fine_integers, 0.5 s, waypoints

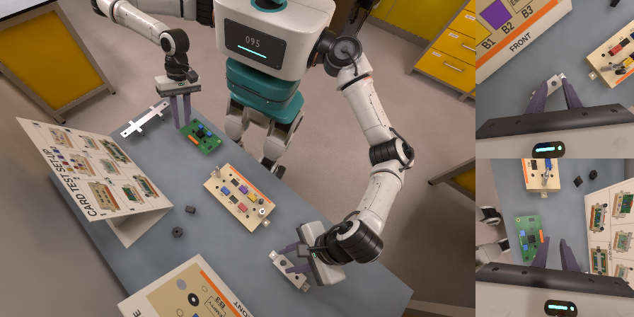R 386 -128 145, 33 11 -94, 86 -46 24, 27. L 570 388 80, 25 -24 -94, -67 -74 1, 38. Base. Camera 679 283 754, -40 -25 -88, -54 84 1
38643,-12814,14453,25630,15900,5177,2706,56984,38812,7961,27720,-10615,4809,3775,0,0,0

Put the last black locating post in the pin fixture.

38663,-12810,14428,25632,15904,5174,2706,57301,39016,3413,27875,-10603,4929,3775,-6,3,0
